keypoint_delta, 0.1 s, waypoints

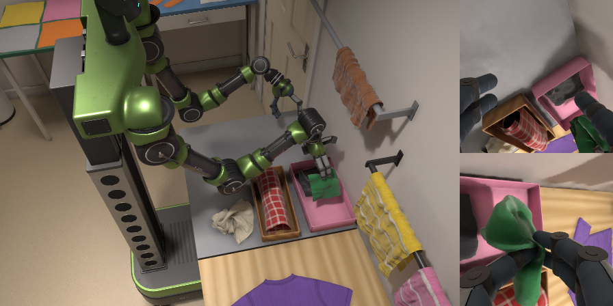R 309 1199 815, 34 76 -55, 15 -62 -77, 0, tips 0 -7 145, 12 5 147, -12 6 147. L 207 1210 1136, 24 90 -36, 86 -37 -35, 80, tips 0 49 145, 12 -48 147, -12 -49 147. Base. Camera 1397, -3 79 61, 100 3 0

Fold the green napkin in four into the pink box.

R516511450497490483497487485t500526484i500479489m500478488 L519511468501494494501498491
